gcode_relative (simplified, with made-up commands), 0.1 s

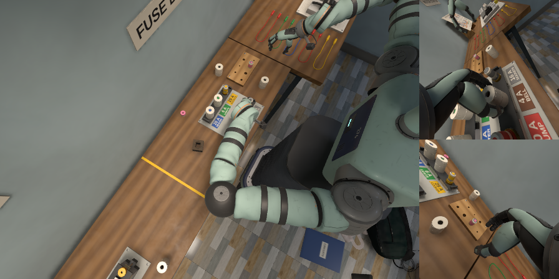R 426 -299 151, 0 0 -100, 99 16 0, 47, tips 12 10 105, 18 69 106, 3 69 106. L 419 2 73, -1 2 -100, -33 95 2, 46, tips 13 -10 104, 18 -69 106, 4 -69 105. Base. Camera 370 397 860, 14 -27 -95, -86 -51 2

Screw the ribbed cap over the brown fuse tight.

T1 G91 G1 X0.0 Y0.0 Z0.0 A0.0 B0.0 C0.0 S47.0
T2 G91 G1 X0.9 Y0.2 Z0.4 A-0.2 B-0.2 C11.8 S46.8
